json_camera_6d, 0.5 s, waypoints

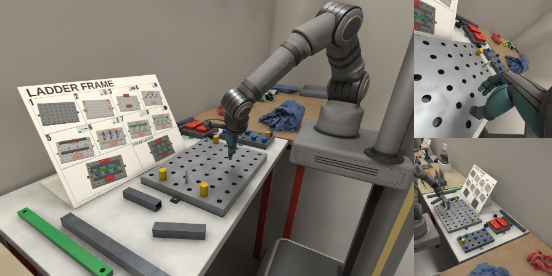R 80 50 731, -3 93 37, 21 -36 91, 34, tips 13 16 104, 20 63 105, 5 63 105. Base. Camera 388, 3 -93 -37
{"arm": {"position": [0.080, 0.050, 0.731], "rotation": [-0.977, -0.103, 0.186, 0.211, -0.356, 0.911], "gripper": 0.034, "thumb": [0.013, 0.016, 0.104], "index": [0.020, 0.063, 0.105], "middle": [0.005, 0.063, 0.105]}, "base": [0.000, 0.000, 0.000]}

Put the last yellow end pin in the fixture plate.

{"arm": {"position": [0.193, -0.015, 0.894], "rotation": [-0.696, -0.286, 0.658, 0.717, -0.241, 0.654], "gripper": 0.034, "thumb": [0.013, 0.016, 0.104], "index": [0.020, 0.062, 0.105], "middle": [0.005, 0.063, 0.105]}, "base": [0.000, 0.000, 0.000]}
